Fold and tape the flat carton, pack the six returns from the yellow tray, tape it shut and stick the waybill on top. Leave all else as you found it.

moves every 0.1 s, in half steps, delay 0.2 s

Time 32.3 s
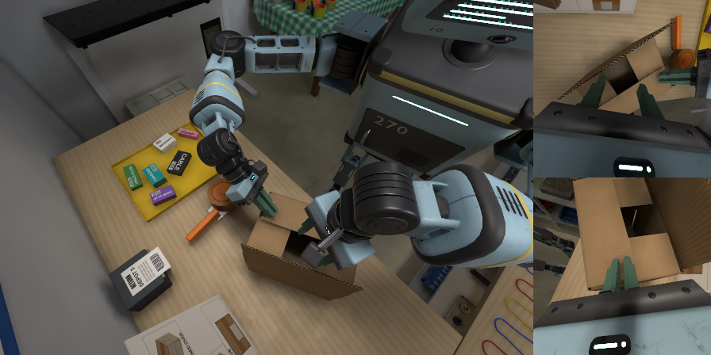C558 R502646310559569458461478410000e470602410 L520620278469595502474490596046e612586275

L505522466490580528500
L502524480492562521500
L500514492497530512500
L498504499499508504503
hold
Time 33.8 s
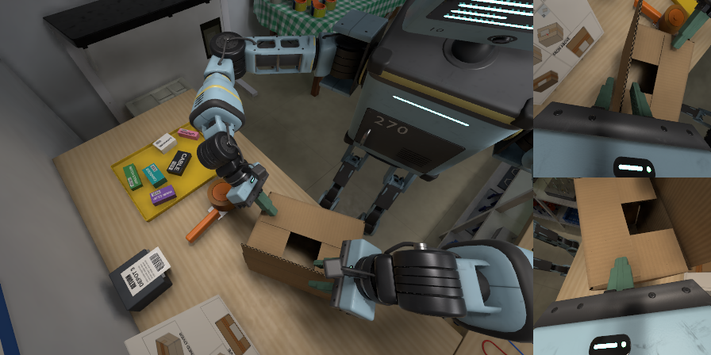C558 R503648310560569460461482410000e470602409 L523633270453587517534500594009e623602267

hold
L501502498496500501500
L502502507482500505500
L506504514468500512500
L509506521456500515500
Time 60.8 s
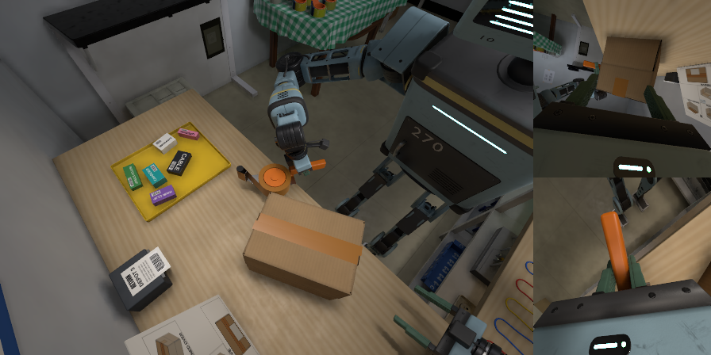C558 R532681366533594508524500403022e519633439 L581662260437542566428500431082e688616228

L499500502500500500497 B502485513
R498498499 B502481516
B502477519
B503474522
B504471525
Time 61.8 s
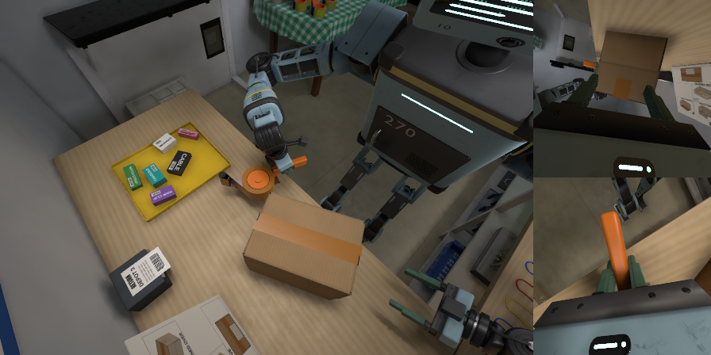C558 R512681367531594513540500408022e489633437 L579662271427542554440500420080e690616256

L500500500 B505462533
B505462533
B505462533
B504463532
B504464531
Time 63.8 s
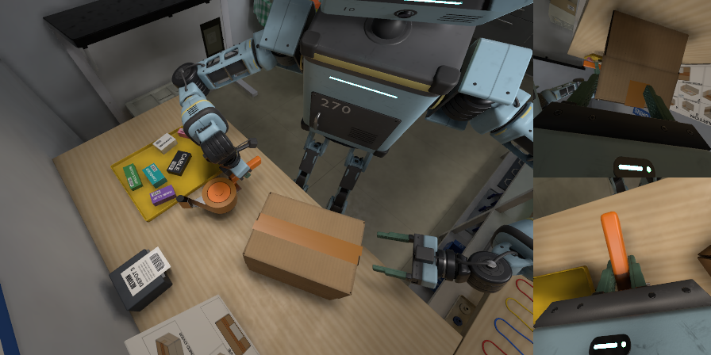C558 R479681362526594522565500424022e434633421 L571662290414542530467500406080e681616310

R499502502
R499522502499500502500
R497544503
R497554503500500500500
R497554503500502500500
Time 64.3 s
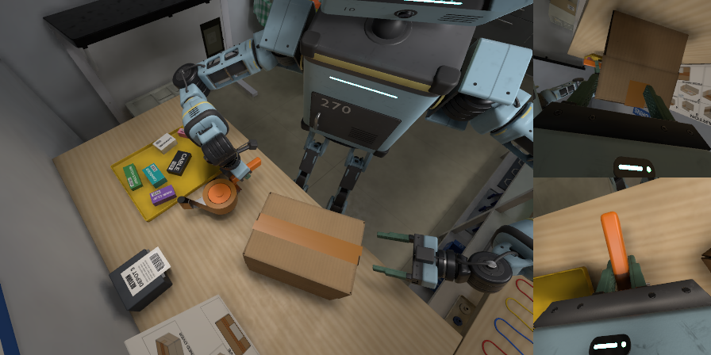C558 R478686363526594523565500424022e435634422 L570662290414542530467500406080e681616310

R499540504
R499522502
R498508499
R500502500
hold
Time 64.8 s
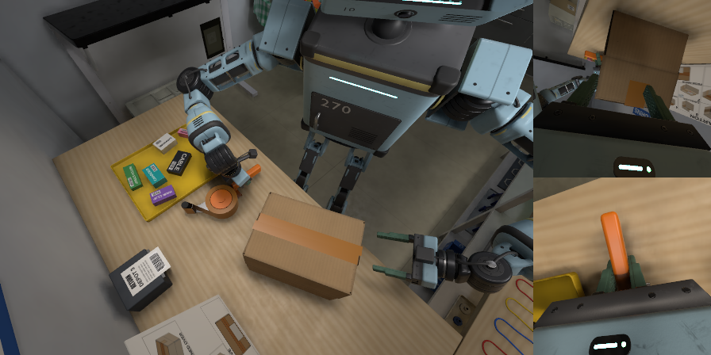C558 R478696363525594522565501424022e436638423 L570662290414542530467500406080e680616310

hold
R500502500503500497518
hold
R500500500
hold
R500498500500500500512
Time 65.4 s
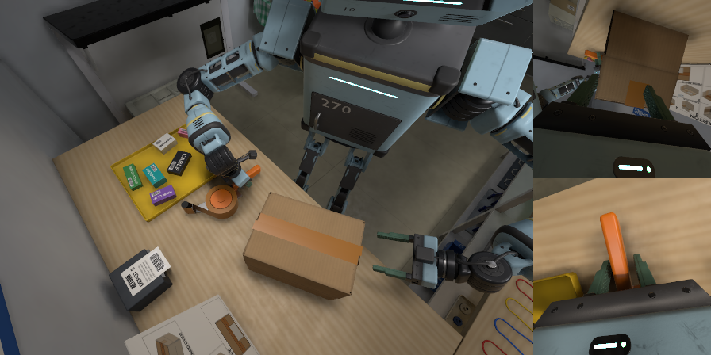C558 R478696363526594524565501424040e436638422 L570662290414542530467500406080e680616310

R497490497 L498500493
R493476494500500500508 L497500489
R489456488 L497500489
R482442484498504499500 L498500491
R468446480488520505500 L498500491
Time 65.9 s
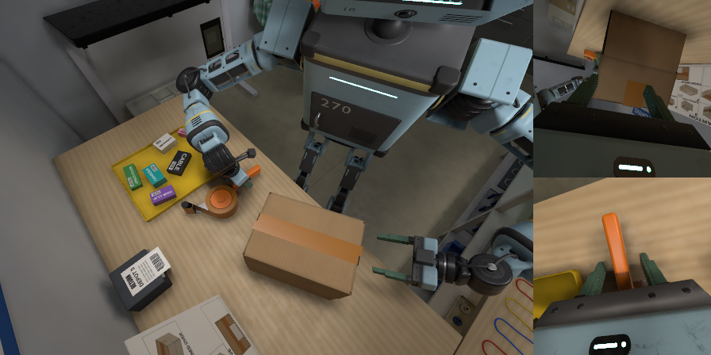C558 R476691362526594523565501424060e435636421 L570662288414542530467500406080e680616309

R459460478476540510503 L498500491
R447462468466556509500 L498500493
R435458459460564507500 L498500493
R427456450459564505500 L496500493
R427454444456562500504 L496502491
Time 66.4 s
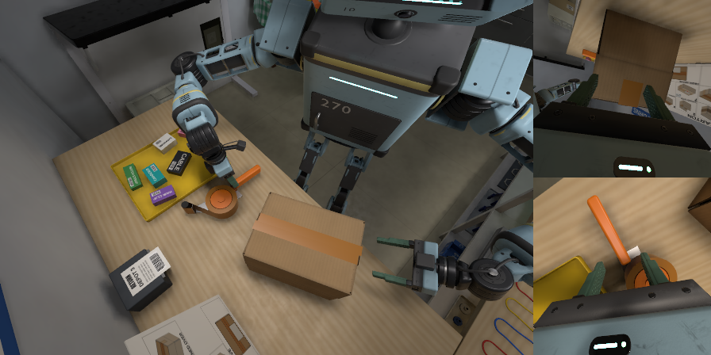C558 R464678354523597491531484406063e432626434 L569662286414542530467500406080e678617308

R432456439452560494500 L497502489
R441458437448558491500 L497502489
R452460436446554487500 L495502488
R464464438445548480503 L495502488
R474468438443542475500 L495502488
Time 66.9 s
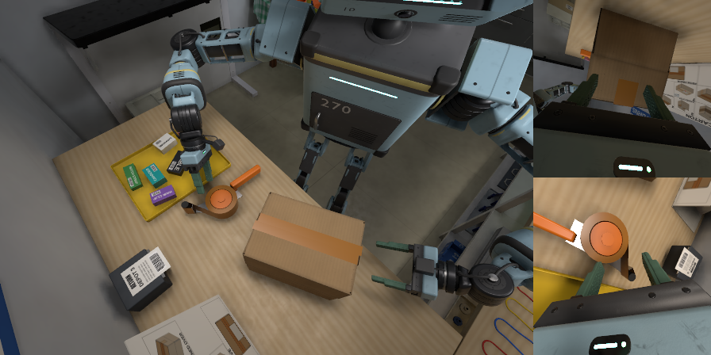C558 R447666338509580440478443421067e432618447 L568662283414542530467500406080e676618307

R486470440441534473500 L495502490
R504474437440522468500 L497502489
R521476433438510462504 L497502489
R538484440444494457500 L495502490
R550490448450478457500e506548456 L494502492
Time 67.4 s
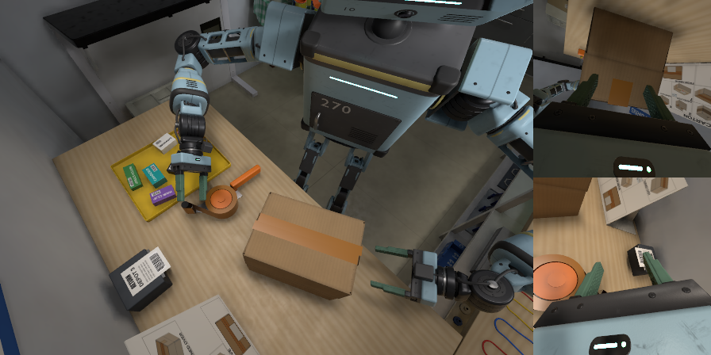C558 R445657321506535406442425469074e435627448 L567663280414542530467500406080e674618306

R552494457464472465500e493512444 L495502495
R552502469483468472500e487492444
R548504478491468479500e490492449 L498502499
R551510483499464481503e492494448 L498504501
R557512483512454480500e491486435 L496502501
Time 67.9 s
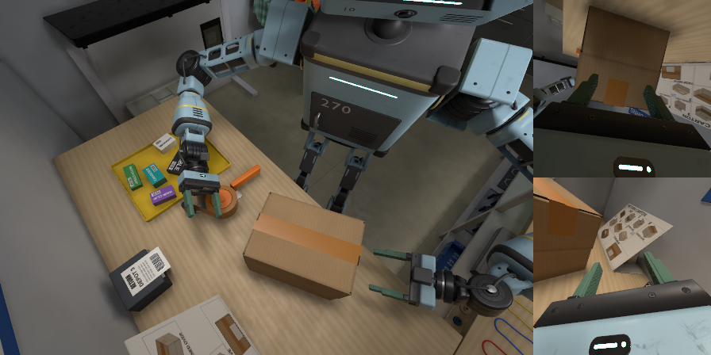C558 R458657310535502406427438471074e434632435 L566663279414542530467500406080e673619305

R561516484524448482500 L496504501
R562520488537448486500 L496504499
R557522496550448491500 L496504501
R550524500559454498500 L496502501
R543524504563460504503 L496504501
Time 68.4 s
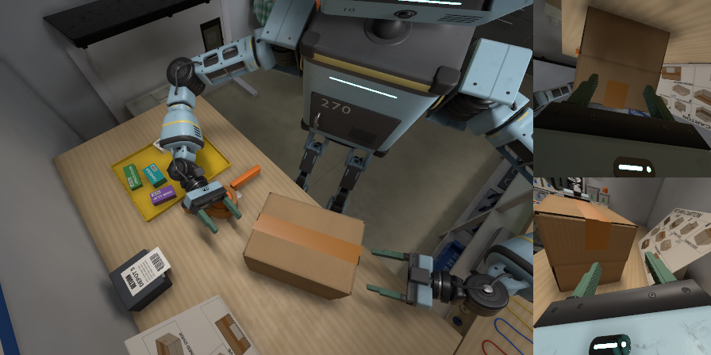C558 R476662307577519439446467422077e432624415 L565664279414542530467500406080e672620304

R534520505558468508500 L496504501
R524514505550476508500 L496504501
R514508502530486504500
L498500499
R499500502502500501500
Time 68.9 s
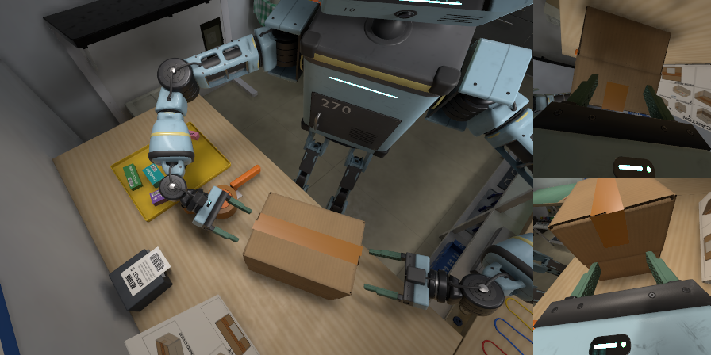C558 R482666308586542470466501406080e435613396 L564665279414542530467500406080e671620304

hold
R500500500
hold
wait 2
R517510492 L483510508
R533518487 L467518513
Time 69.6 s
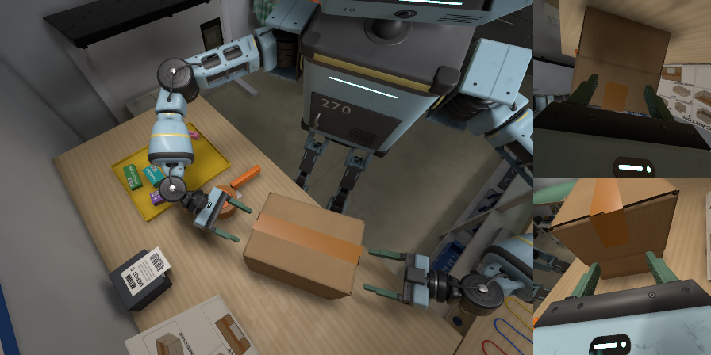C558 R482666308586542470466502406080e435613395 L564665279414542530467500406080e671620304

R537518486 L463518514500502500500
R530510488 L470510510
R523506492 L477506508
R516502494 L483502508
R517500499500498500500 L486500506
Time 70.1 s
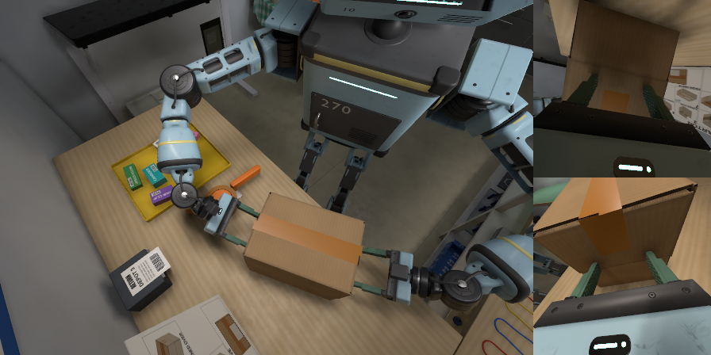C558 R490669305585542470466502406080e437615392 L556668282415542531466500406080e666623301

R520500497 L484500506
L484500506
hold
L483500508
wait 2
R519492499 L486492506
R517484499 L486484506
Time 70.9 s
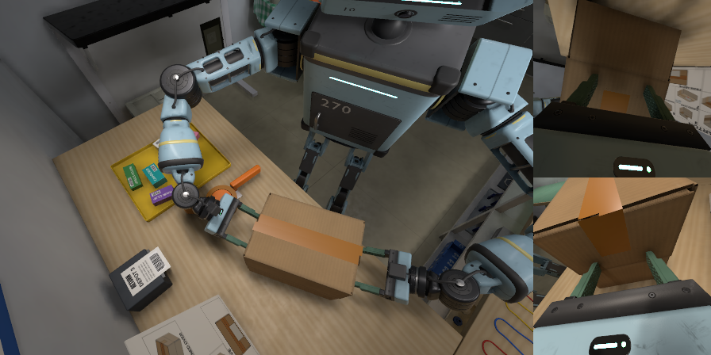C558 R490669305585543469465502406080e437615392 L556668282415543531466500406080e666623301

R517478499494496498500 L486478506495498505500
R519480499486496498500 L488480507489500509500
R519474499477496500500 L486474504481500515500
R518468501469496499500 L486468506475502522500
R521466500456494500500 L486464506466504530500
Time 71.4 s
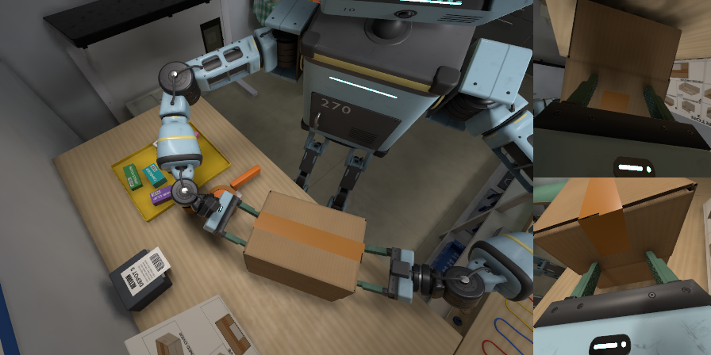C558 R490664304584539464465489407080e435614395 L556663282412540527466488407080e668622302

R521470500446492501500 L486468506457504535500
R521472500437488503500 L486472506449508540500
R522480502430486505500e506548516 L486478504444510544500
R524494503425484508500 L486492506441514546500
R524506503424480510500 L486502504437516544500
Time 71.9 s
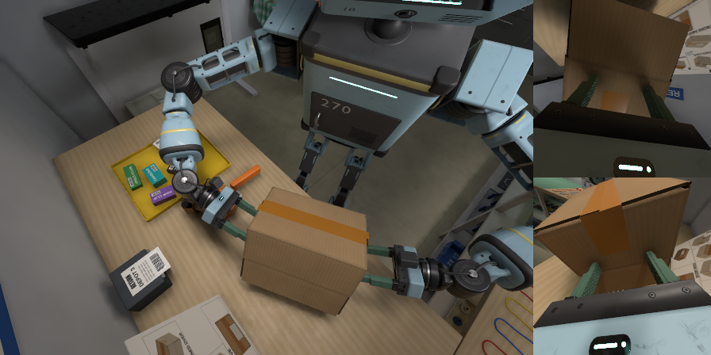C558 R490657305585518451471440426081e434622404 L556656282404519521471439426080e673629308

R525514501423476513500 L484510504435520544500
R523518500422474517500 L484512504434522543500
R522520502423474522500 L486512504432524543500e451552498
R522520502424474526500 L486512504429526538500
R520520502427472531500 L486510504427526535500
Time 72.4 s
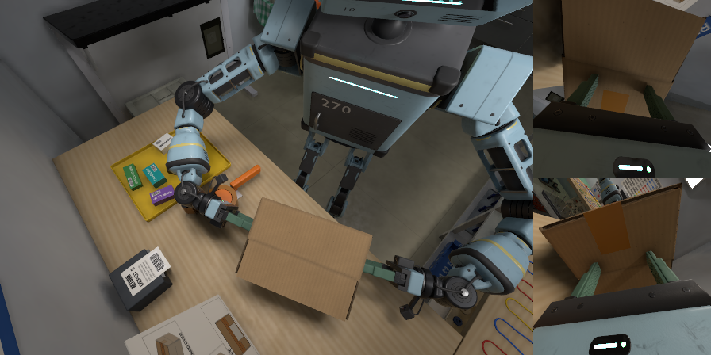C558 R491660305592499460488404475081e441638401 L555660282406503534489403476081e665644311

R518520501427472535500e524502453 L488510505428526534500
R518522501428474540500e518492457 L488510507427528529500
R516522501432476543500 L488508507424528526500
R515516500435480546500 L487502509424526524500
R515510498439482547500 L489500509427524521500
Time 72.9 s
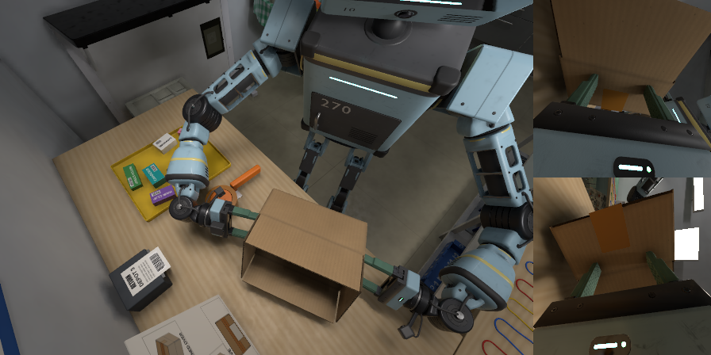C558 R492664306598509481517414548081e446640391 L556665280416514553517415550081e655647307

R515512498443486546500 L488502511430522518500
R514520496446490545500 L488510511434520514500
R514530496451494542500 L488520511438516512500
R514536496455496541500 L488528511443514511500
R514538496460498537500 L488534511449512510500
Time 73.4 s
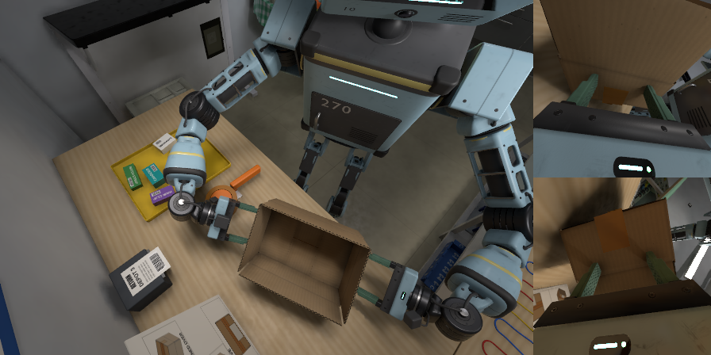C558 R492668307592534482533455583081e444637393 L556668280421537549532457584081e655645306

R512536493464500531500 L488532513456510508500
R514536496472502525500e491500518 L488532513465508507500
R514536496478502519500 L486530513472506504500
R512528493484502514500 L486522513482504505500
R512522493491502510500 L486516513489504503500
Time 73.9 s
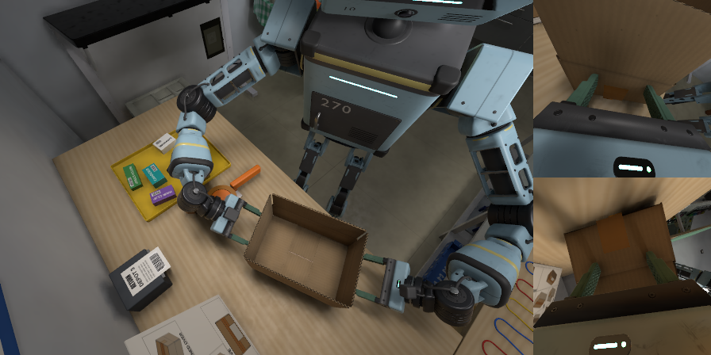C558 R492677308582549470538494592081e441637399 L557677280421552534537497593081e660646308

R514520494496502507500 L486512513
R514520494 L484510512
hold
hold
hold
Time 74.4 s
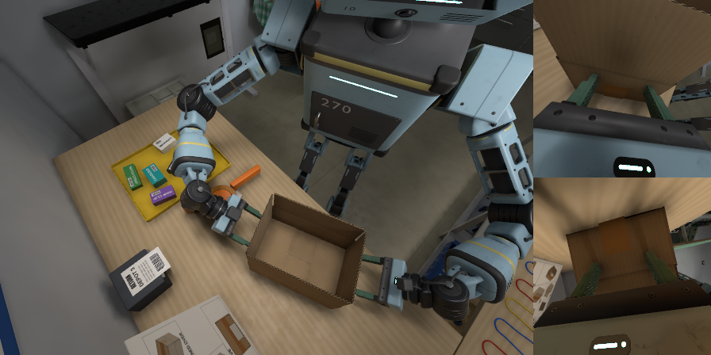C558 R492678307580551469538498593080e441637400 L557678280421552532537500593080e660646309

R509516498 L493512510
R502518501499502502500 L500514506500504500500
R491512504 L510508501
R477498508501502502500 L521494491501502498505
R474488511512506508500 L519482491506494493500
R480490513527512514500 L511478497516484486500
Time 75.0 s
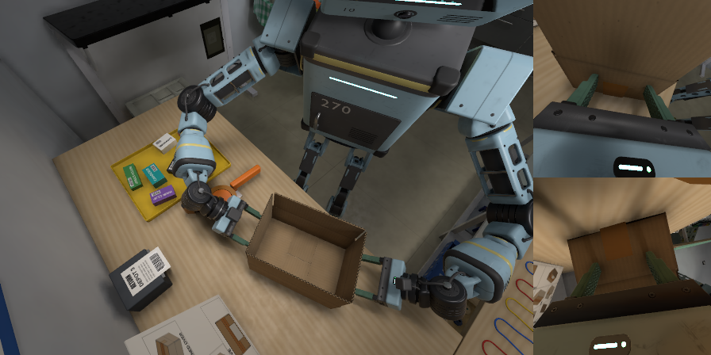C558 R490680308580551468538498592080e440638402 L558680280421552533539500592080e662646310

R471486521545520523500 L507470498525474478500
R455486533558526529500 L511464497531466471504
R436488548562532532500 L515458498534460468500
R422492563563538535500 L520456497535456466504
R405496579559542535500 L523452498534452468500
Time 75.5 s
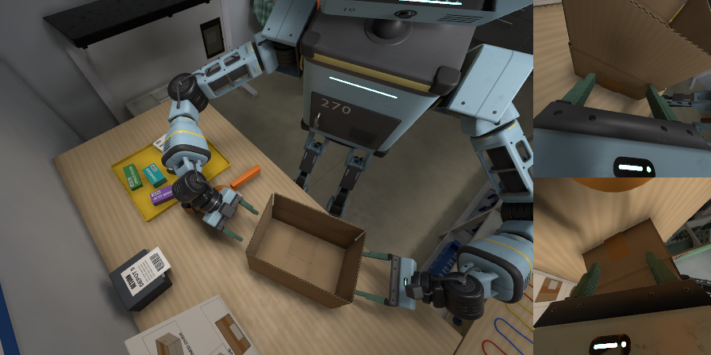C558 R481677314563575479556475579080e435623402 L562671278424560527515476596089e666637307

R396500589555542534500 L527454499535450471503
R391504596547542532500e482460547 L530454498535448471500
R394506594537542529500e485466554 L532454499534448470504
R393510596532540528500 L534454499533444472500
R397512599528540527500 L534454497530442475504
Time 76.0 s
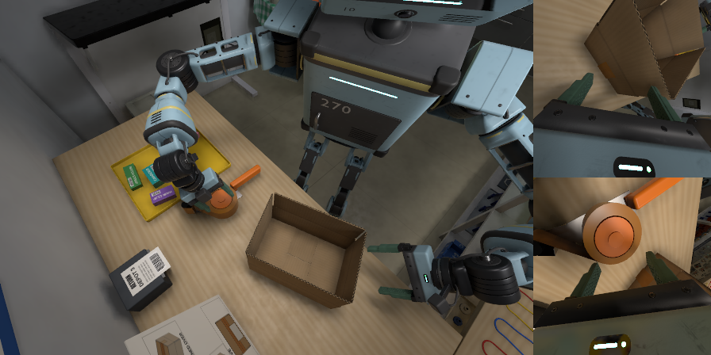C558 R452677339530595504591470530080e430611413 L570658278435574515457448574100e672625306

R401514599522540525500 L534454499529442477500
R405512598518540526500 L534454499527442479504
R409510599514542525500 L534456497524442480500
R421508594509542521500 L530458498522446481500e507468498
R441502575504538516500 L523464500518454487500
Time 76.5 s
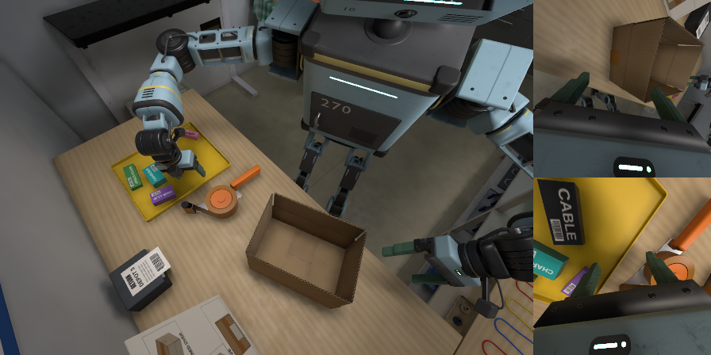C558 R427680364513598514599488492080e429609433 L578646278445584504421447530108e676617307

R463498550501528513500 L515476500513466491500
R483498524500516508500 L509488498505482495500
R496500507
hold
hold
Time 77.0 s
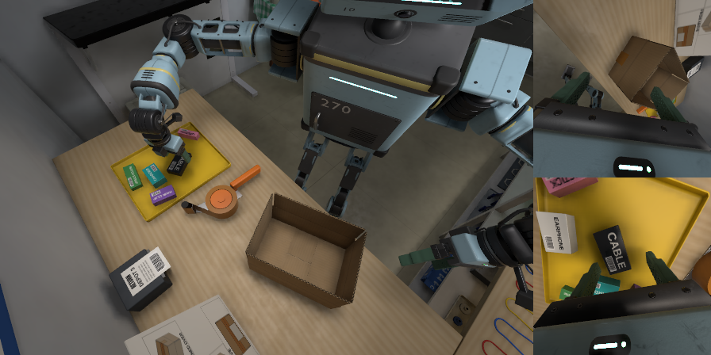C558 R416680378505599514594500466080e430607443 L583639278453588498412453497108e677612306

hold
R500500500 B495495506
B487487516
B481479525
B478475529
B480477526
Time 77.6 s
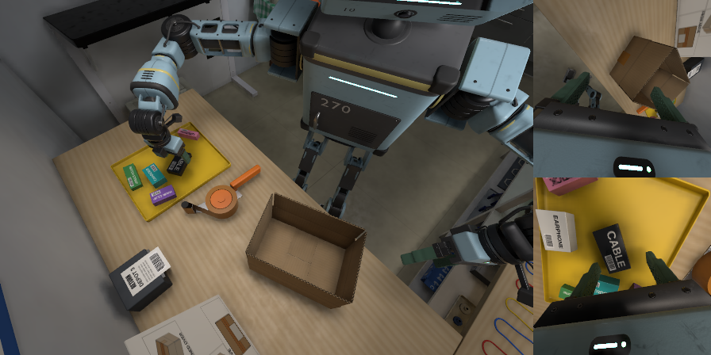C558 R416680377505599515595500469080e426607444 L585640282453588497412453494108e679613317

B486485518
B494494508
hold
hold
hold
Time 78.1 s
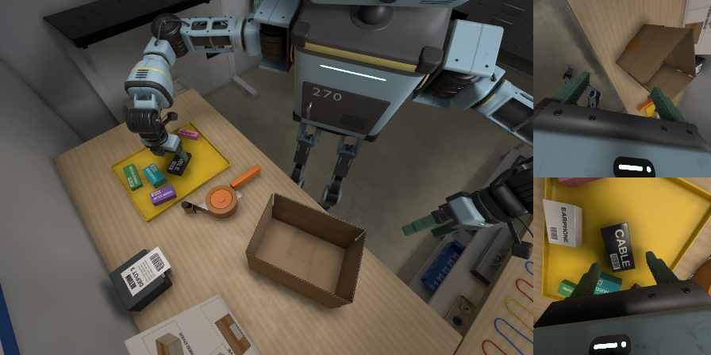C558 R413680378504599515597500475080e421607444 L589639295453588493413453489108e680612332

hold
hold
hold
R500504500
R497520503
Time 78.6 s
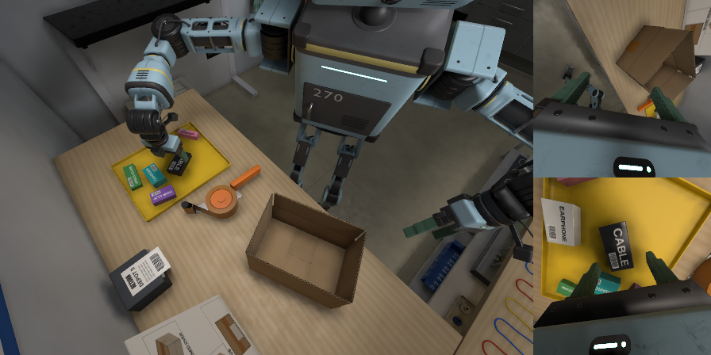C558 R413680378504599515597500475080e421607444 L589639294453588493413453489108e680612332

R495540509498502499500
R495554511
R495560511
R496552505
R499538502
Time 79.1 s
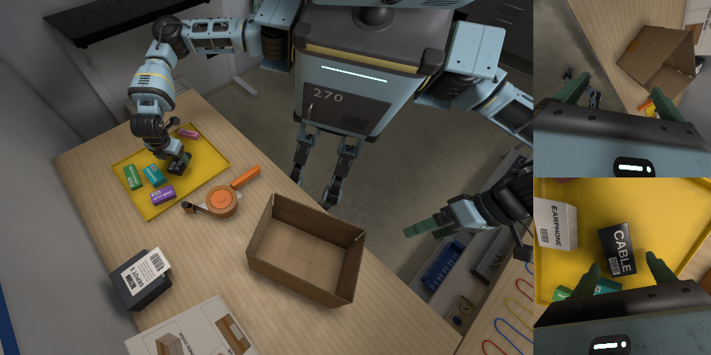C558 R412689380504599514597500474080e421610443 L589639294453588493413453489108e680612332

R500520500
R500506500499502502500
hold
R500500500500500500469
hold
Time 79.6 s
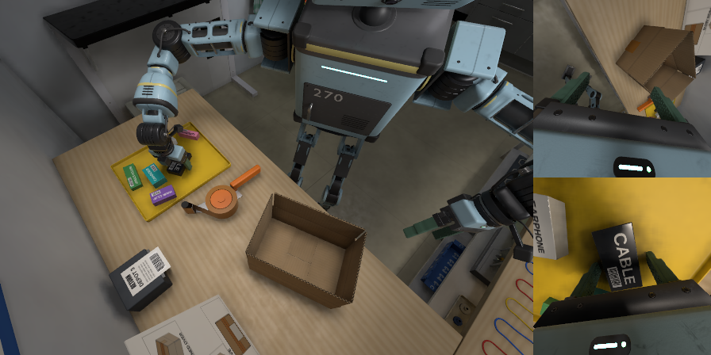C558 R412696380504599514597500474080e421611442 L589639294453588493413453489108e680612332

hold
hold
hold
hold
R500476494
R502448486495498496500
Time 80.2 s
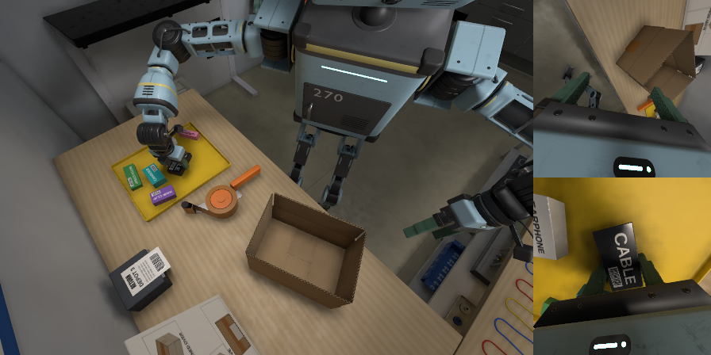C558 R412696380504599514597500474054e421611442 L589639294453588493413453489108e680612332

R516428465479490486500
R537420444462478474500
R556418427450470471500
R573420413443468473500
R582428409447468481500
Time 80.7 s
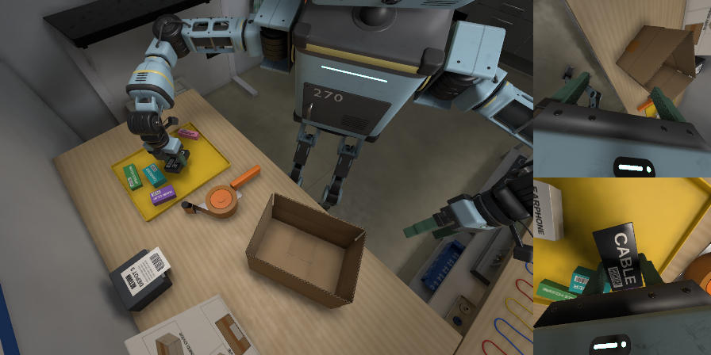C558 R417680371516599495598484487054e422607448 L589639294453588493413453489108e680612332

R588434409455468489500
R592440410464470496500e495496465
R594446412468472501500e495496453
R595450415475472507500e495498436
R598458420482472513500
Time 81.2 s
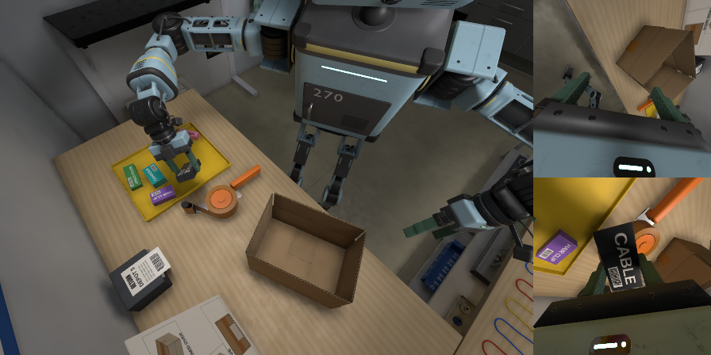C558 R441661347533587463593475525054e421606442 L589639294453588493413453489108e680612332

R600458420486470519500
R599464424491470523500
R598468426497468526500e523482376
R599470429504466530500e540470362
R599472431512462537500e560462349
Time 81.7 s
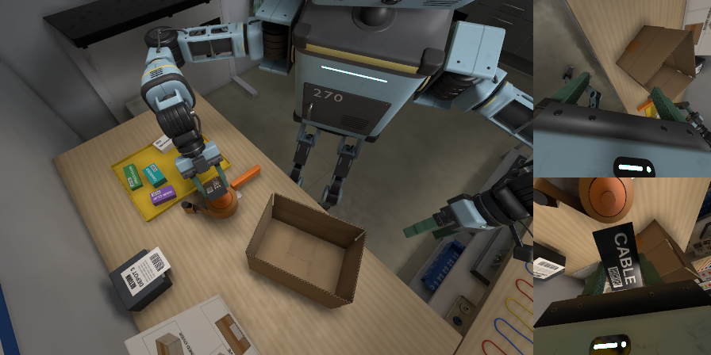C558 R470650323529588462583497556054e423604415 L589639294453588493413453489108e680613332

R598476432521458541500e588454338
R589482442529458544500
R583480449533458545500
R580486454535462539500
R584486453532470532500
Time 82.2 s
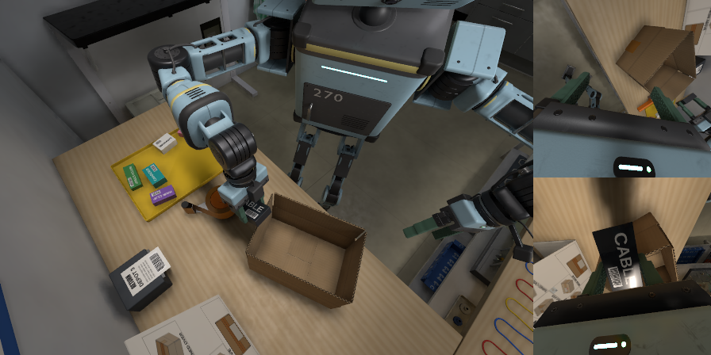C558 R493644307506599486558507581054e448593374 L589639294453588493413453489108e680612332

R574492461521480521500
R559498469
R532502482
R512502495
hold
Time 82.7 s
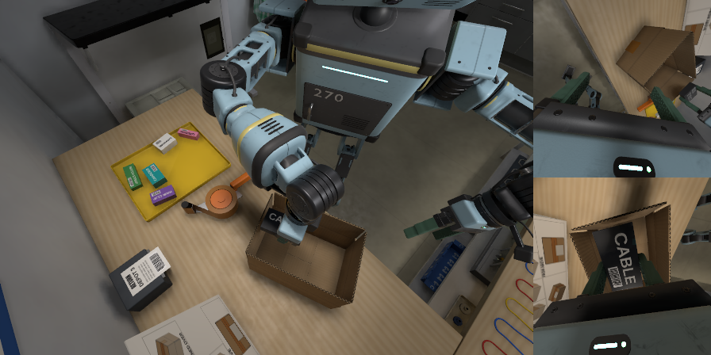C558 R512642297487599506540500592054e476590358 L590639294453588493413453489108e680612332

hold
hold
hold
R498522499
R498548499
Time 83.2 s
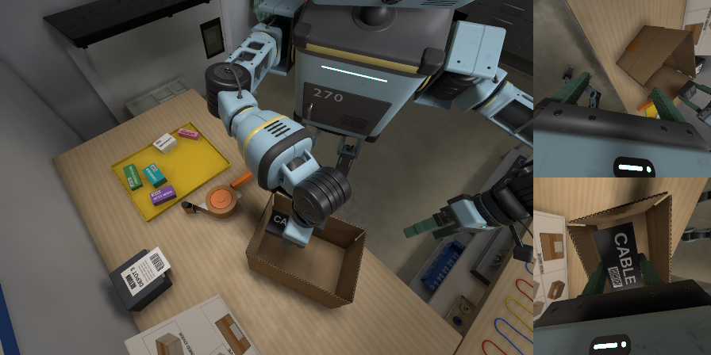C558 R512642297487599505540500592054e476590358 L589639294453588493413453489108e680612332

R498578499
R496598499
R498612499
R500616500
R502618501
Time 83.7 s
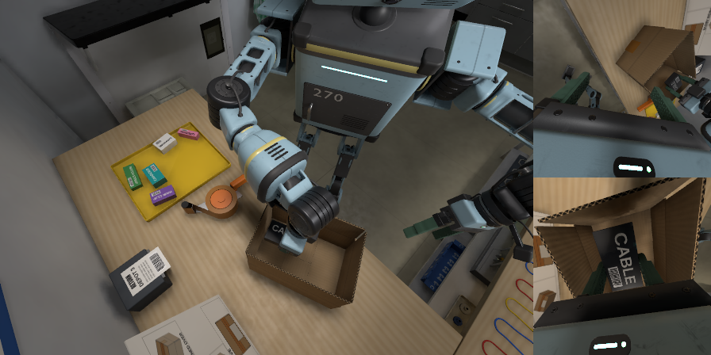C558 R512664297487599506540500592054e476602357 L589639294453588493413453489108e680612332

R502616501
R500598500
R498574499
R500548500
R501530502
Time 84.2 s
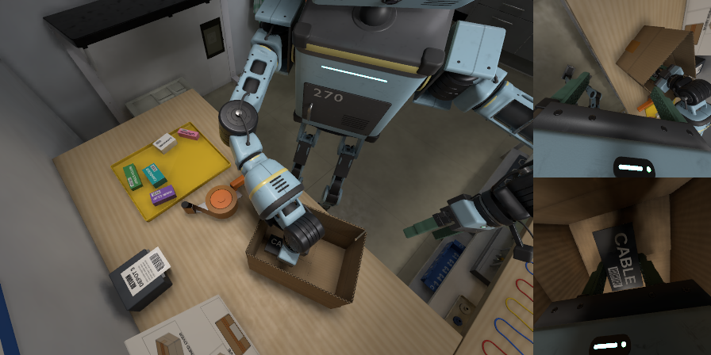C558 R512692297487599506540500592054e480617357 L589639294453588493413453489108e680612332

R500512500
hold
R500502500
hold
R500500500
hold
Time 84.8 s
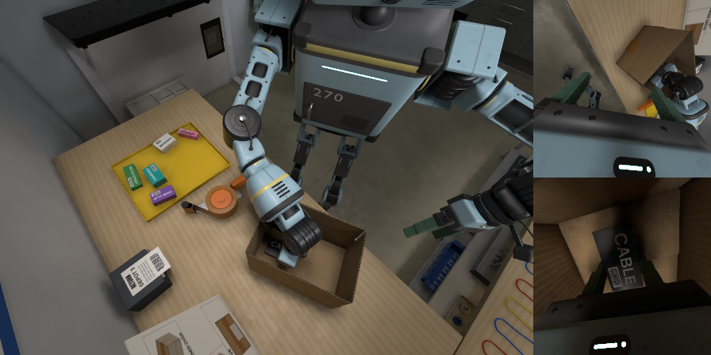C558 R512695297487599505540500592054e481619357 L589639294453588493413453489108e680612332

hold
hold
R500500500500500500519
hold
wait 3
R500486500
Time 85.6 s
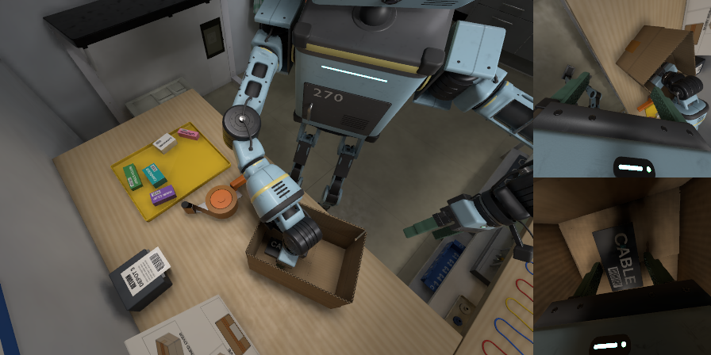C558 R512695297487599505540500592073e481619357 L589639294453588493413453489108e680612332

R500468500
R500442500
R500420500
R500402500
R498392499
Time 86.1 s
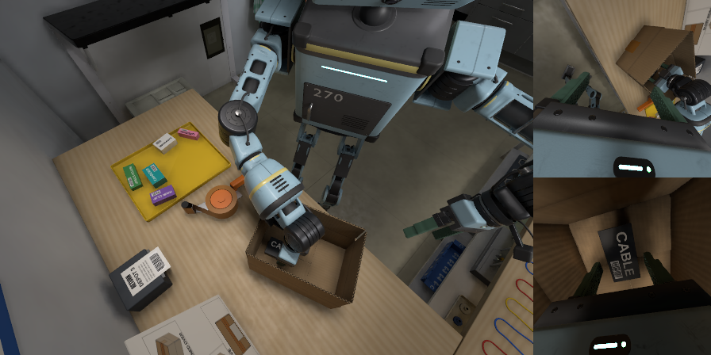C558 R512681297487599505540500592073e478612357 L589639294453588493413453489108e680612332

R499388498
R498390501502500501505
R477402523502504501500
R445418547500508500500
R420444569499520498500
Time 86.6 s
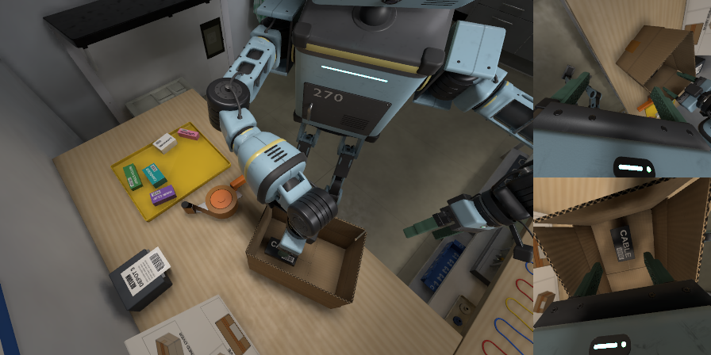C558 R510654298487599506541500591073e473597358 L590639294453588493413453489108e680612332

R408470582499536498500
R404492587499542498500
R404500587499542498500
R402506587499540498500e411500593
R402510588499538498500e419502602
